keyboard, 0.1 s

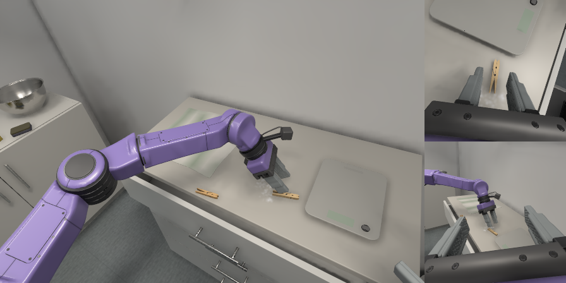R 230 298 118, -36 7 93, 87 -32 37, 94. L 131 532 410, 55 82 -18, -30 0 -95, 41. Camera 592, -8 66 74, 99 11 0

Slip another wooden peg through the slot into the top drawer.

L> d2 f8 s1 x8
